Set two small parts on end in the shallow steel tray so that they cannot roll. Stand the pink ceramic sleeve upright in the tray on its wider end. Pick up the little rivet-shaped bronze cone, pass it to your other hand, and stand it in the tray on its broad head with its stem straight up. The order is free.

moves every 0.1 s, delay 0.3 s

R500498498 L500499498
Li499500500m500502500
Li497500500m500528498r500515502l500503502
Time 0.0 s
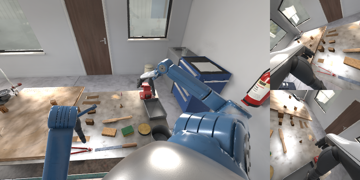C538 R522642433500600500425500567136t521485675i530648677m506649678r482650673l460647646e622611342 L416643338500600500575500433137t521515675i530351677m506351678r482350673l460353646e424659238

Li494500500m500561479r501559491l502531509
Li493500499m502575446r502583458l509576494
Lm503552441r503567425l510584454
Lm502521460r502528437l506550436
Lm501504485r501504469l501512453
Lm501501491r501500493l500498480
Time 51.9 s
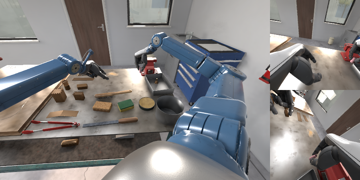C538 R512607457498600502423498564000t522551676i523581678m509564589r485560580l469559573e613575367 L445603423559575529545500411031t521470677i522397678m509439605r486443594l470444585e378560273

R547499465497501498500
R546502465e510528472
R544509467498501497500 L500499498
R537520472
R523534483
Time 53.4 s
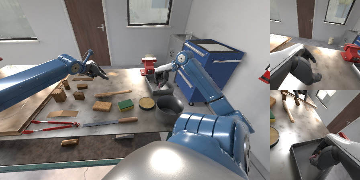C538 R549627431500600500425500566000t522551676i523581678m509564589r485560580l469559573e623619332 L444603423559575529545500411031t521470677i522397678m509439605r486443594l470444585e378560273

hold
R499499499
hold
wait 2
R500499499
R500500499t502507498i501493497
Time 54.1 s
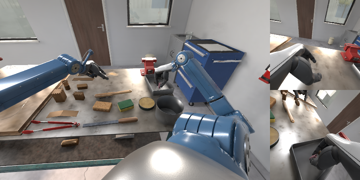C538 R548627431500600500425500566000t522551676i523581678m509564589r485560580l469559573e623619333 L444603423559575529545500411031t521470677i522397678m509439605r486443594l470444585e378560273

Rt500502499i500497499
R500501499t499500500i500501500
Rt499500500
Rt500499500i500501500
Ri500501500
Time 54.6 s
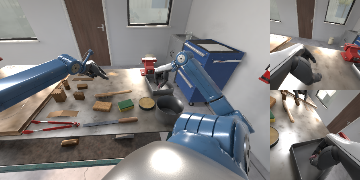C538 R548627431500600500425500566002t522549676i523582678m509564589r485560580l469559573e623619333 L444603423559575529545500411031t521470677i522397678m509439605r486443594l470444585e378560274

Rt500497500i499503500
Rt500494500i499508500m500498504r500499502l501498503
Rt500495500i499506500m500499506r500499505l501497504
Rt500498500i499503500m500497508r500499504l501498507
Rt499499500i499501500m500500509r501498509l500499505
R500497498t499497500i499503500
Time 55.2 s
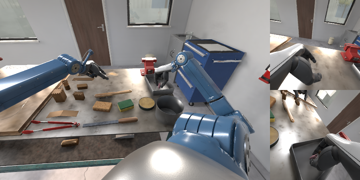C538 R548628431500600500425500566010t522544676i522588678m509562591r486559581l469558574e623620332 L444603423559575529545500411031t521470677i522397678m509439605r486443594l470444585e378560273

R500496498t500499500i500501500m499502505r500499506l500500502
R500495499t500496500i500503499m499500503r499500503l501500502
R500494499t500498500i500501499m500500503l501500502
R501486499t500495500i499504500m500500503r500500501l501500502
R500477498t500498500r500500501l500500502e502488510
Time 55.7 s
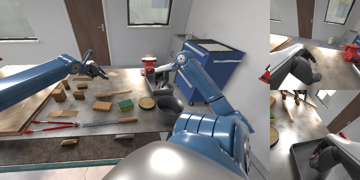C538 R548627431500600500425500566015t521541676i522592678m509562602r486557592l469556581e623619333 L444603423559575529545500411031t521470677i522397678m509439605r486443594l470444585e378560273

R500471498t500495500i499505500
R500468498t500493500i500507500l500499501
R500462499t500490500i500510500
R500455500t500492500i500508500
R500453499i500505500
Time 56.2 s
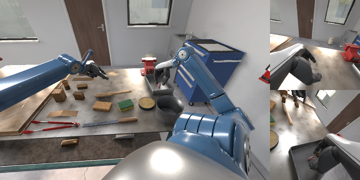C538 R549618431500600500425500566023t521535676i521597678m509562606r486557594l469556584e624615337 L444603423559575529545500411031t521470677i522397678m509439605r486443594l470444585e378560273

R500456498
R499464498
R500474499e500481512
R500486499
hold
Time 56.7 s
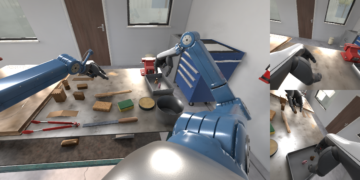C538 R549599431500600500425500567037t521526676i522607678m509562606r486557594l469555584e622607345 L444603423559575529545500411031t521470677i522397678m509439605r486443594l470444585e378560273

hold
hold
hold
hold
hold
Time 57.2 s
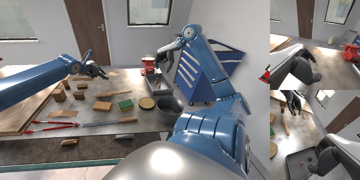C538 R548592431500600500425500566037t521526676i522607678m509562606r486557594l469555584e623602347 L444603423559575529545500411031t521470677i522397678m509439605r486443594l470444585e378560273

hold
hold
hold
hold
hold
